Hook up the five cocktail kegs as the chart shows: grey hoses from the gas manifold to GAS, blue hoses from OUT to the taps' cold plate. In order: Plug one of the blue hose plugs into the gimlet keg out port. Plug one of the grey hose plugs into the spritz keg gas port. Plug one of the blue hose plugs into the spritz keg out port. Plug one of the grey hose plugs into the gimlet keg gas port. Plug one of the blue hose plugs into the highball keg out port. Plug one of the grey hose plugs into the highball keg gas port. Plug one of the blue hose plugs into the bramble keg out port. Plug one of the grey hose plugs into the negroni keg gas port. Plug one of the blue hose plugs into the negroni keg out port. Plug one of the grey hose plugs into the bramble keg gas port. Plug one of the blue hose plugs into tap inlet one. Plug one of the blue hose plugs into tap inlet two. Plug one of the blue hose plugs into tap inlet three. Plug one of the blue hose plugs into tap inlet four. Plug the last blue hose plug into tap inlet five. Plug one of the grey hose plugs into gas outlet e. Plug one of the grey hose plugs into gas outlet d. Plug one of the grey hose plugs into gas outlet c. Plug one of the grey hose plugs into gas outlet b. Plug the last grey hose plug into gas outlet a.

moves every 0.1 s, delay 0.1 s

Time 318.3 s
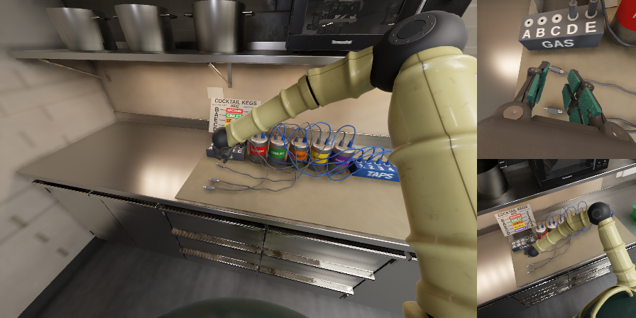C537 R480619414490581558584538462036e575507332

R496501491488514504500
R497502492488515503500
R497502492489515503500
R497503492490515503500
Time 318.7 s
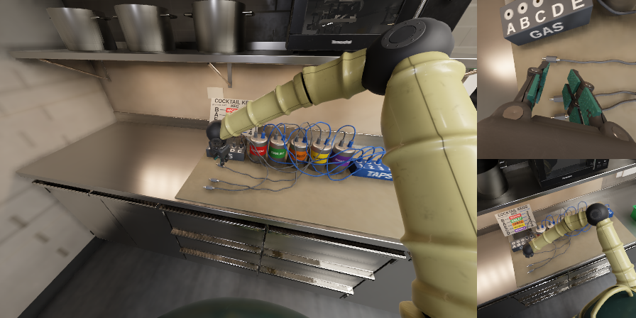C537 R479620410497589545571534438036e573510334

R497503492490516503500
R497503493491516503500
R497504493491516503500
R497505493492517503500
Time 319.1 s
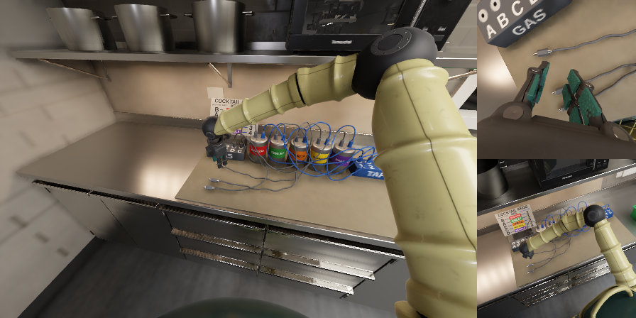C537 R477621407502595532552527419036e570512336

R496505493492517503500
R496505493492516503500
R497506493492516503500
R497507494493517503500
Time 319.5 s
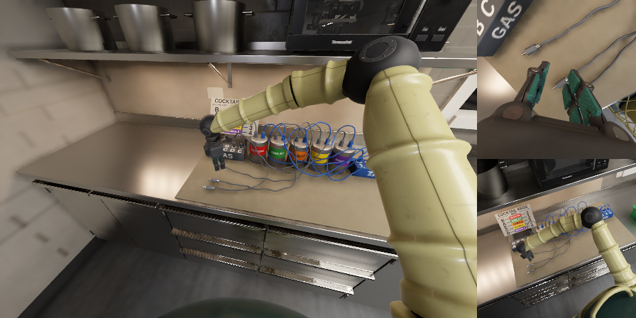C537 R476624403504598520529518406036e568515338

R497508494493517503500
R496510493493517503500
R497511494493516503500
R497512495493515502500
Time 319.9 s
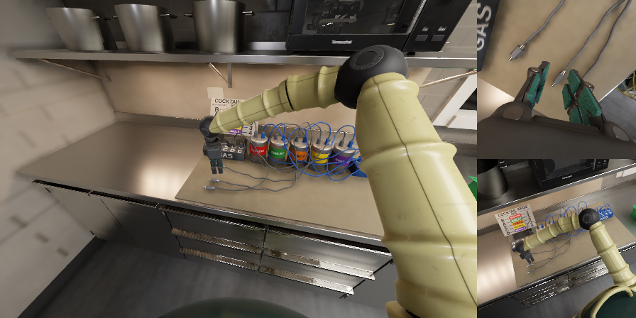C537 R474628401503600509504509400036e566519340

R498513495494514502500
R498514496496511502500
R499513497497508502500
R499513498497506501500
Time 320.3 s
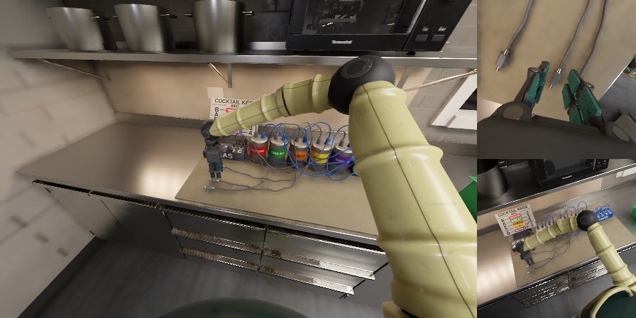C537 R474634399501600502487502401036e565523342

R500510500
R500505500499501500500
hold
hold
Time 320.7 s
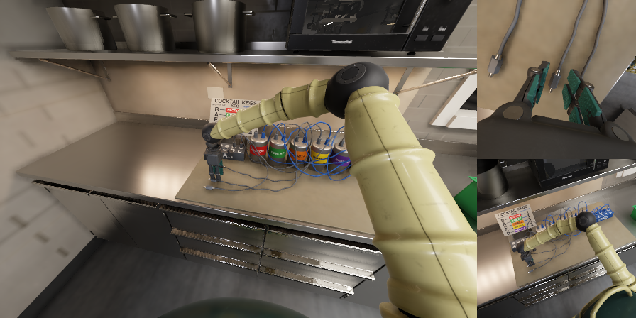C537 R474636399501600500483500401036e565525343

hold
R499507499500502500493
R500514498500504500500
R500516499
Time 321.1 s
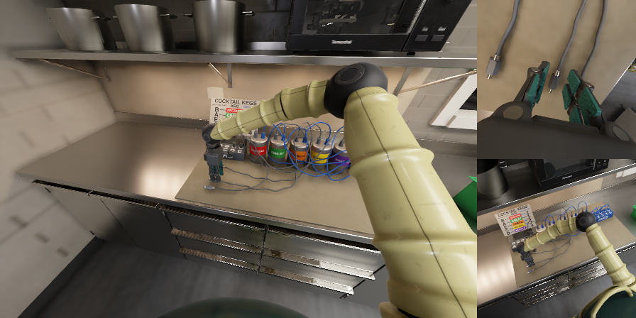C537 R474639399501600500481500402029e564526344

R500514500
R500511499
R500508499501501500500
hold
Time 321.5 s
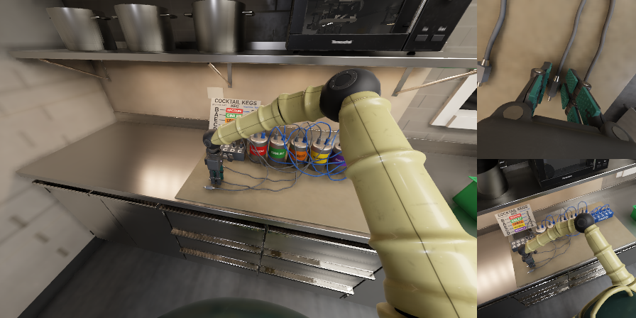C537 R474644398501600500479500402029e563528345

R500500500500500500500
hold
R500500500500500500471
hold
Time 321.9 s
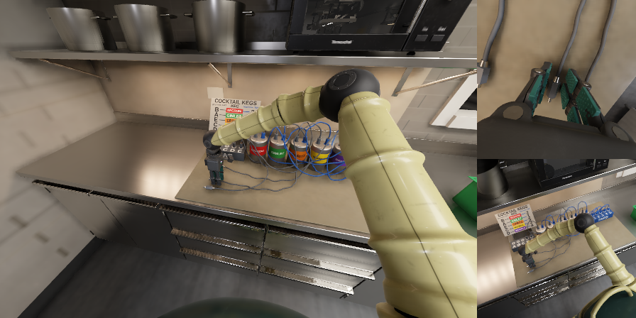C537 R474644399501600500479500402027e563528345

hold
hold
hold
hold
R500488501502496499500
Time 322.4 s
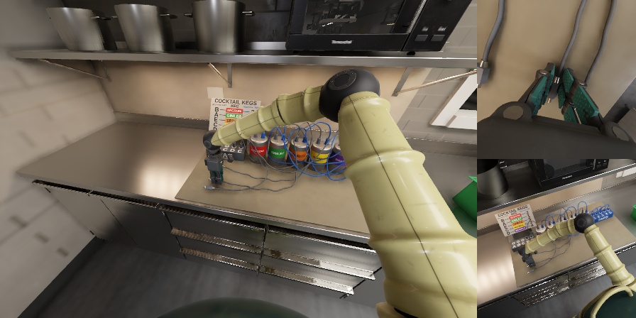C537 R474644399501600500479500402018e563528345

R500477502503492498500
R500470502505488497500
R500471504506485497500
R500474506507484496500
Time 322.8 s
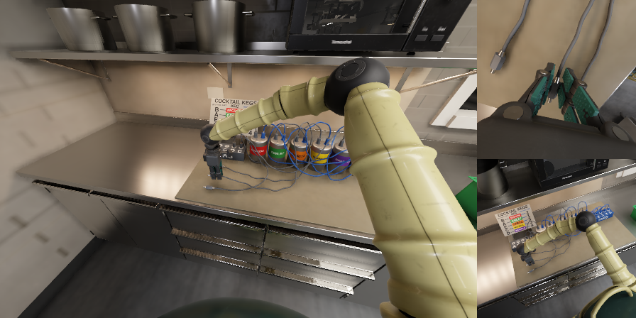C537 R474633400504600508496508400018e564520341

R500479507507483496500
R500483507507483496500
R500485507507483496500
R501487508507483496500
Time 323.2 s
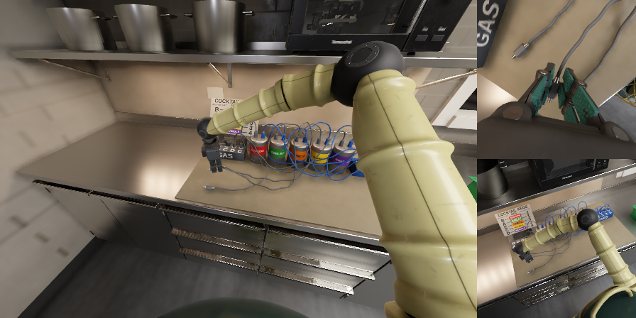C537 R474625403506598519522517404018e564515338

R501489508507483496500
R500491508507483496500
R500491508507483496500
R500492508508483497500
